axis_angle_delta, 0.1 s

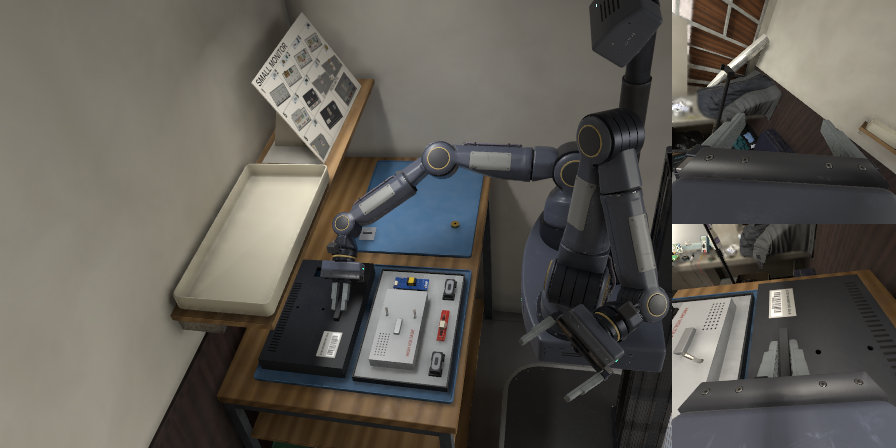R 650 111 65, 0 82 -57, 100 -1 -1, 15. L 116 468 372, 73 68 -8, 66 -66 35, 110. Base. Camera 140 1203 1370, 30 -70 -65, -95 -25 -17

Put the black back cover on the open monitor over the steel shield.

right position: 0.0 0.0 1.6; rotation: 0.23 -0.97 -0.08 0.5; gripper: 0.0
left position: -0.1 0.0 0.0; rotation: 0.50 -0.86 -0.03 0.1
base: 0.0 0.0 0.0
